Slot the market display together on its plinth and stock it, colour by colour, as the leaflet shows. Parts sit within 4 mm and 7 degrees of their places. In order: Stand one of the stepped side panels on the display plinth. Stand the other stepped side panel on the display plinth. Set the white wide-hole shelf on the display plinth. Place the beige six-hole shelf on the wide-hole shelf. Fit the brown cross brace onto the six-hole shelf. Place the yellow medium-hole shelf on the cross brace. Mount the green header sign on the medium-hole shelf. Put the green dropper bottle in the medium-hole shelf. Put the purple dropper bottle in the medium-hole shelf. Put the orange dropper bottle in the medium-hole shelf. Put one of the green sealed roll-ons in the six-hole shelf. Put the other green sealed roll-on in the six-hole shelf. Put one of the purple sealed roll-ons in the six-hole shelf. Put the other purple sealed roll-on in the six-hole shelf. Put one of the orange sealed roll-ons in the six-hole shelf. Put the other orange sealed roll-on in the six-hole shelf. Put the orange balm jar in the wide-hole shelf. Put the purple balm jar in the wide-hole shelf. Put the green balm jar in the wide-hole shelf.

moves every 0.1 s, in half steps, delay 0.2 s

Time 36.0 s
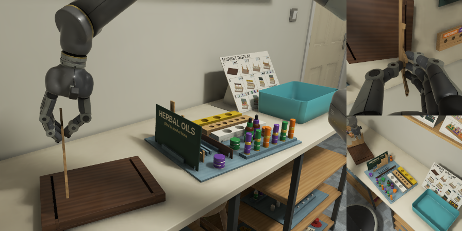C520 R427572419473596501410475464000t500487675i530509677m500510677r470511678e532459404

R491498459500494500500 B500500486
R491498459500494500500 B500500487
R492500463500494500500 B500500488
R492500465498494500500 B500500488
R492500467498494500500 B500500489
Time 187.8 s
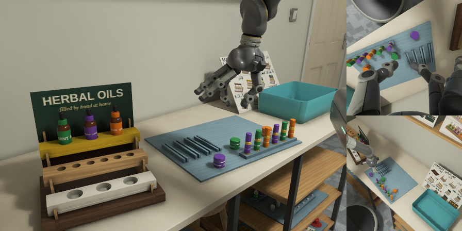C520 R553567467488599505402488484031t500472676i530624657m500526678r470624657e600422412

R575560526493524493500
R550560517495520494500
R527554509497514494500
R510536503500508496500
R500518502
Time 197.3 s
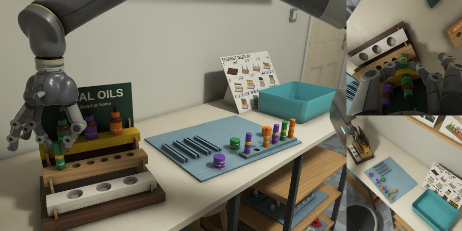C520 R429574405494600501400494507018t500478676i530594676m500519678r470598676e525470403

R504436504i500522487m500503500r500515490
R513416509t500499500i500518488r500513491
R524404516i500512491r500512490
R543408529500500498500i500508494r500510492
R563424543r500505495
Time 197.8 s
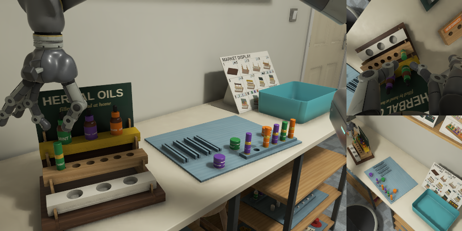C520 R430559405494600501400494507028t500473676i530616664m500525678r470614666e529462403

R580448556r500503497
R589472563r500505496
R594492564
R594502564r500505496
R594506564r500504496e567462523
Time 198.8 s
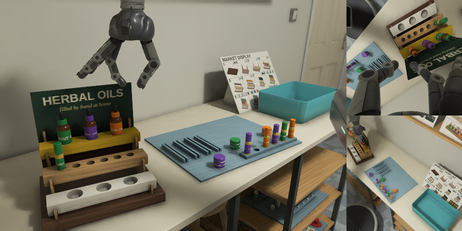C520 R474542436494600501400494507028t500473676i530624657m500525678r470624657e565433412

R594506564
R593506562
R595506562
R597506562
R597506562
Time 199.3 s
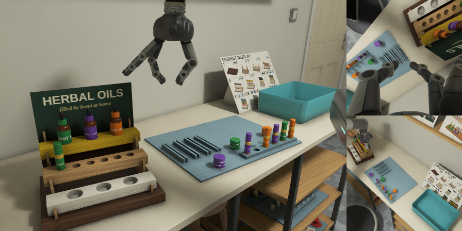C520 R500544454494600501400494507028t500473676i530624657m500525678r470624657e580427413

R597508560
R597508558500502500500
R599506558
R601506555
R600506551
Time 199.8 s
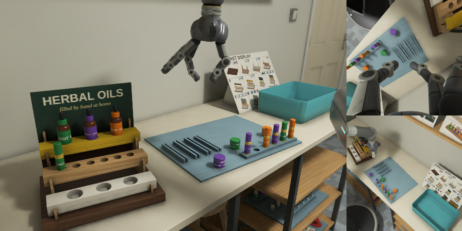C520 R527546471494600500400494508028t500473676i530624657m500525678r470624657e591424413

R602506549e535498508
R606506547e535500508
R607508541e533500504
R606508535
R609508524
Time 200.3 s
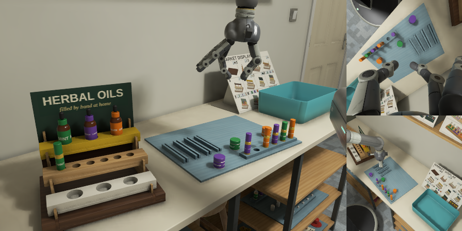C520 R552548484494600500401494508028t500473676i530624657m500525678r470624657e601423415

R612510516
R608526508
R601546505
R583568505
R567586505
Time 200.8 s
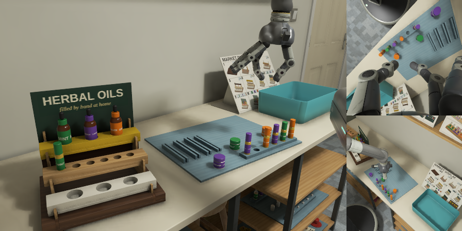C520 R586552492493600500401493508028t500473676i530624657m500525678r470624657e609423415

R545600503
R526602503
R512588501
R504566500
R500540498
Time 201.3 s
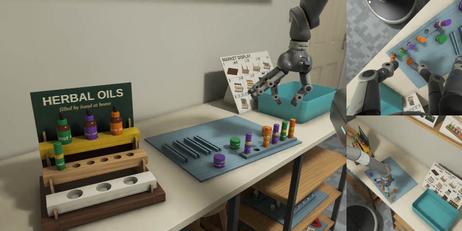C520 R602576493494600500401494508029t500473676i530624657m500525678r470624657e615431430

R498520498
R498508500
hold
R500500500
hold
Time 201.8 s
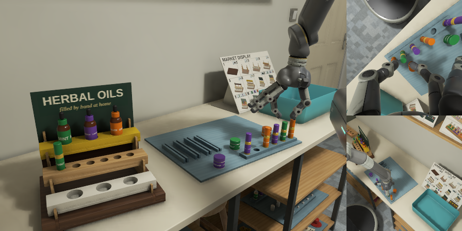C520 R603586493494600500401494508029t500473676i530624657m500525678r470624657e616436437

hold
R500510500
R500524500
R498532500
R498530500
R500522500
R502514498
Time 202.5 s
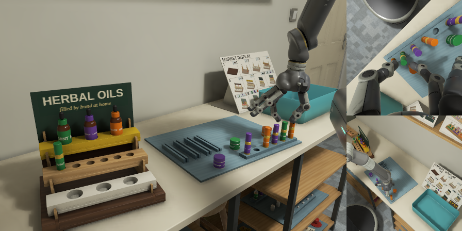C520 R603591493494600500401494508029t500473676i530624657m500525678r470624657e616439440

hold
hold
hold
Rt500505500m500494500
hold
Rt500505500m500494500
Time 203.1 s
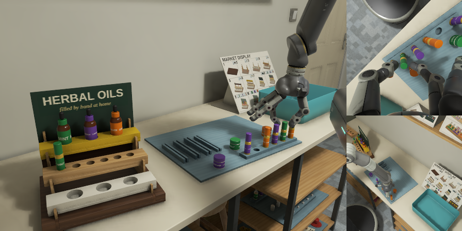C520 R603594493494600501401494508029t500473676i530624657m500525678r470624657e616441442

Rt500505500m500494500
Rt500505500m500494500
Rt500501500m500498499
Rt500504498i500499501m500492496r500498501
Rt500508497i500496504m500486494r500493506
Rt500512495i500491507m500482492r500493506
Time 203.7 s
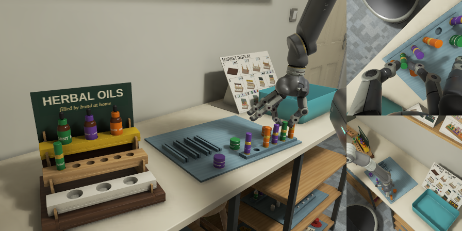C520 R603594493494600501401494508016t500479676i530624657m500518679r470624657e616441442

Ri500491507r500492506
R500494500i500492506m500483493r500492506
R500480500i500492506r500492506
R498464500500498500500i500492505r500492505
R498448500500494500500i500492505r500492505
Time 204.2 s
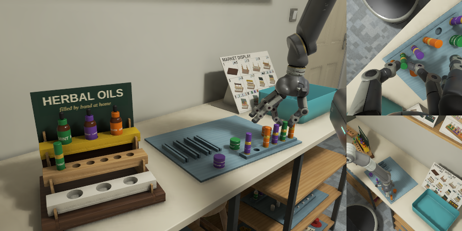C520 R603594493494600500401494508013t500480676i530615665m500516678r470615665e616441442

R490432499500486500500i500492505r500492505
R478416498500478500500i500492505r500492505
R463412496500474498500i500492504r500492505
R443420496500472498500i500496502r500494503
R425434496500472498500i500497501
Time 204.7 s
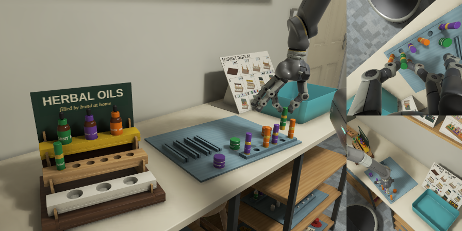C520 R600578493494600501400494498013t500480676i530603672m500516678r470603672e615432431

R411450496500474498500i500497501e480488480
R403466494500476500500r500498500e479496494
R401482493498476500500
R398490489498478500500i500498501r500498501
R397492481500478500500
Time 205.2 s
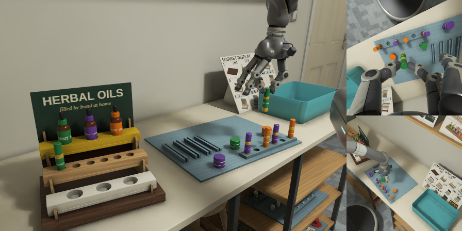C520 R580561491496600500404496473013t500480676i530596676m500516678r470597676e609427422

R400494473500478500500
R404494466500478502500
R405494460500478502500
R409492456500478500500
R408492450500478500500
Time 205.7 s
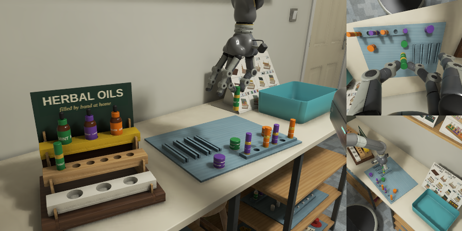C520 R554559486496600499411496454013t500480676i530594677m500516678r470595676e600428424

R412494447500478500500
R414494445500478502500
R415494443500478502500
R417494441500478500500
R417492439500478500500
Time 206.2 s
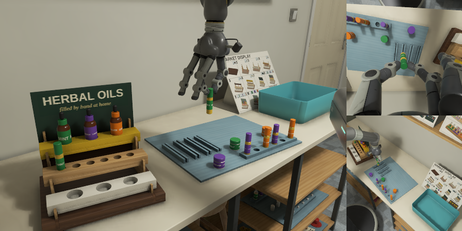C520 R527557471497600498424496435013t500480676i530594677m500516678r470595676e591429423

R419494436500478500500
R420494434500478502500
R420494434500478502500
R422492434500480500500
R422494432498480500500
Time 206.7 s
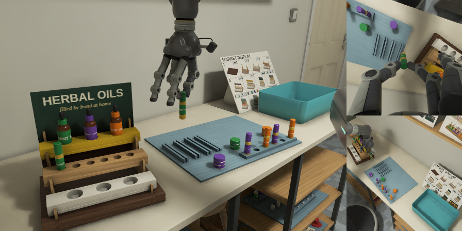C520 R504556454497600498440497420013t500480676i530594677m500516678r470595676e580431421

R422494432500478500500e458520503
R424494432500478500500
R422492432500478502500
R422494432500478502500
R424494432498480500500
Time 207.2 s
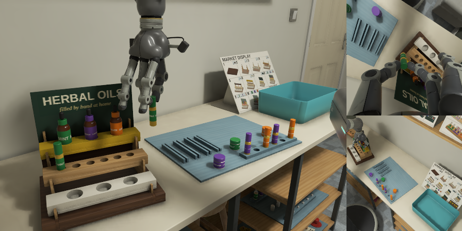C520 R483554435499600497457497410013t500480676i530594677m500516678r470595676e568436421

R422496432498480500500
R418500434500476502500
R417508439500474502500
R416516445500474502500
R419528459498472502500
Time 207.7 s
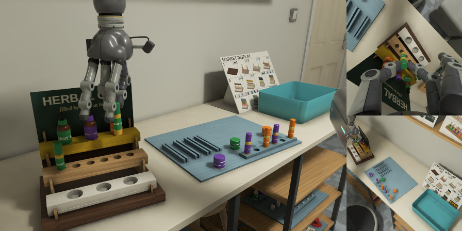C520 R463553418499600496475496403013t500480676i530594677m500516678r470595676e552444417

R425542476498470502500
R437552495500474502500
R459550511500482502500
R480540516500488502500
R491522513
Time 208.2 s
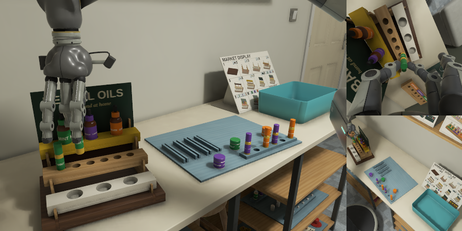C520 R441560406500600495502495400013t500480676i530594677m500516678r470595676e533462414

R497510506500498502500
hold
hold
hold
hold
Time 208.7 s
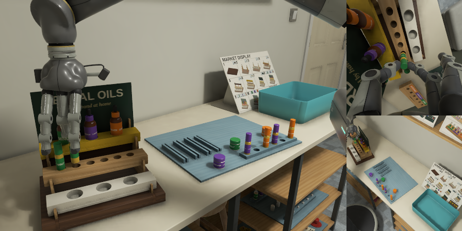C520 R436568408500600495510495401013t500480676i530594677m500516678r470595676e530468414

hold
R502502500
R502504500
R500506500
R500510500
R500512498
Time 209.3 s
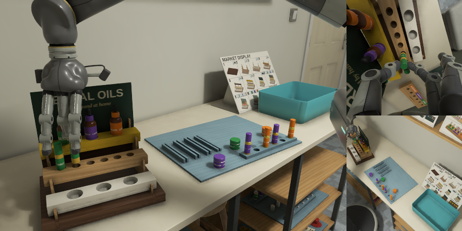C520 R437568408500600495510495401013t500480676i530594677m500516678r470595676e530468414

R500512498
R502510500
R502510500
R500510500
R500510500
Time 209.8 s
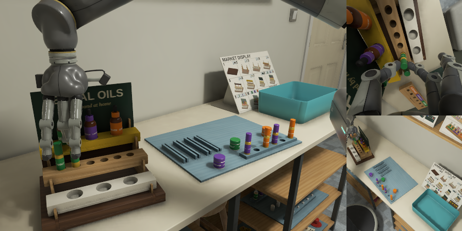C520 R437571408500600495510495401013t500480676i530594677m500516678r470595676e530469415

R500508500
R500506500
R500504500
hold
hold
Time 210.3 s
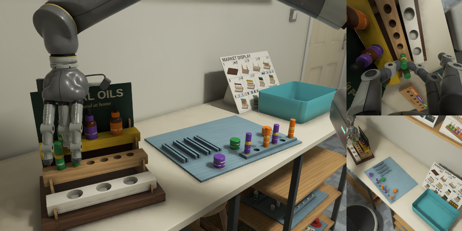C520 R437574408500600495510495401013t500480676i530594677m500516678r470595676e529470415

Rm500485495
Rt500505498m500492498
R500498502t500499500m500499500
Rt500498500m500501500
R500494500t500497500m500503499
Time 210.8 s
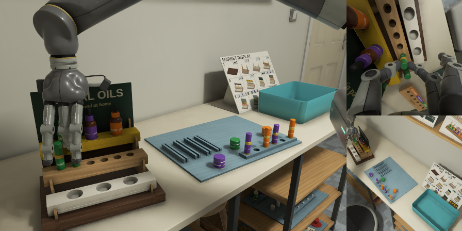C520 R437574408500600495510495401014t500480675i530594677m500517678r470595676e529470415

R500484500t500497500m500504499
R502472498t500494500i500510495m500507500r500510495
R511460493502504500500t500496500i500519490r500517491
R525454491502508500500i500520489m500504500r500517490
R550458499502512502500i500516489r500516489e548440515
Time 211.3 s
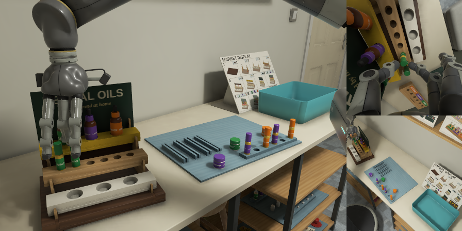C520 R437570408500600495510496401025t500474676i530599675m500522678r470599675e530469415

R578468512500516502500i500513490r500512491e567428523
R593480526500518502500i500509492r500511491e575426520
R596492536502516502500i500510491r500508494e576434518
R597500540502516502500i500505496
R595504544500516502500i500505496
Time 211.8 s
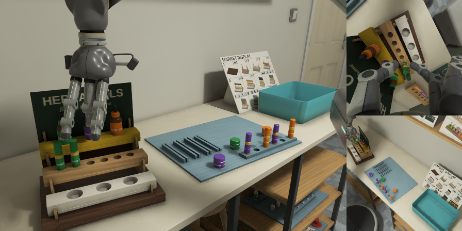C520 R453561410497600497497497400029t500473676i530619662m500525678r470620661e545451418

R594508546500514502500i500505496
R594510546500514502500i500502498
R594510546500516502500
R594510548502516502500
R594510548502514502500
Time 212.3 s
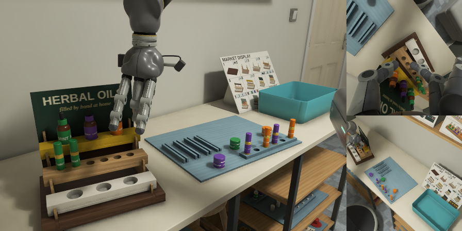C520 R479563422493600500483498401029t500473676i530624657m500525678r470625657e565437420

R592512548500514502500
R592512548500514502500
R594510548500514502500
R594510546500514502500
R594510546500514502500
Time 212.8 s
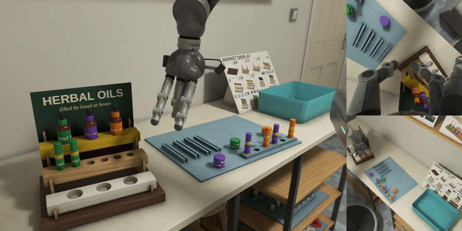C520 R507566437490599502468499405029t500473676i530625657m500525678r470624657e581429419

R592512548500516502500
R592512548500516502500
R594514546500514502500
R594516546500514504500
R592522546500516504500
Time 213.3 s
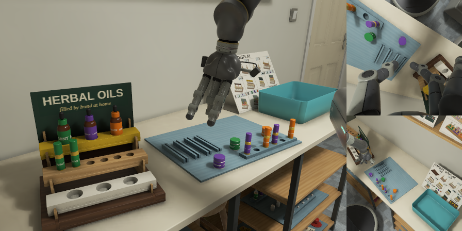C520 R533569451487599504454497411029t500473676i530625657m500525678r470624657e595425417

R589528545500518504500
R583536543500518504500
R577546538500516504500
R553550526500514502500
R530546515502510502500
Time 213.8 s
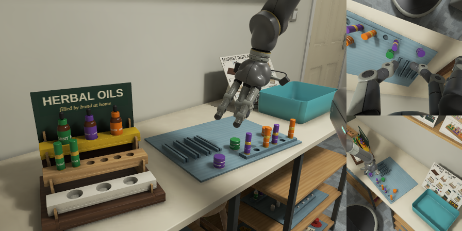C520 R557577463483598506441495419029t500473676i530625657m500525678r470624657e607426421

R511532507502506500500
R502516500
R500506500
hold
hold
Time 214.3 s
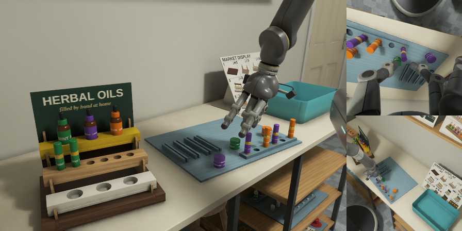C520 R563586466483598507436494423029t500473676i530625657m500525678r470624657e608431430

hold
R498512500
R498524500
R498530500
R500528500
R500522498
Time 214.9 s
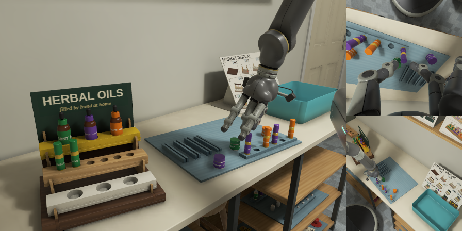C520 R563589466483598507436494423029t500473676i530625657m500525678r470624657e606432432

R500512500
R500504500
hold
hold
hold
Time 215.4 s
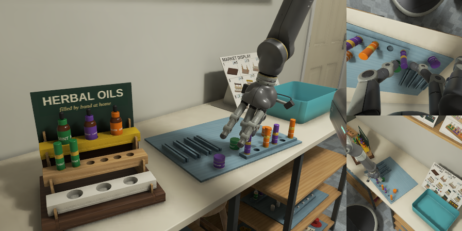C520 R563594466483598507436494423029t500473676i530625657m500525678r470624657e603435436

Rt500505500m500496500
hold
Rm500496500
Rt500505500m500496500
Rt500505500m500496500
Rt500505500m500496500
Rt500501500m500500501
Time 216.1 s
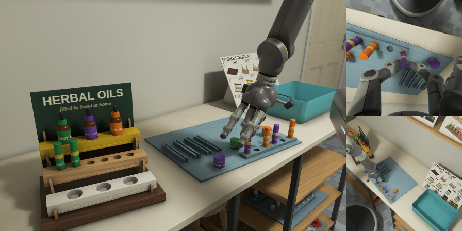C520 R563594466483598507436495423020t500478676i530625657m500521678r470624657e603435436

Rt500503499i500498502m500494498r500498501
Rt500507497i500493506m500486495r500494505
Rt500511495m500482492r500493506
R500492500i500493506r500492506
R500480500t500512496i500492506m500483493r500492506
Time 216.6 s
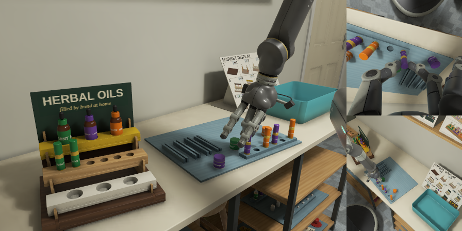C520 R563594466483598507436495423015t500480676i530623659m500519678r470622659e603435436

R498464498t500511496i500492506r500492506
R489448495500498500500i500492506r500492505
R470440485500494500500i500492505r500492505
R447440474500492500500r500492505
R426448464500492500500i500497502r500492505
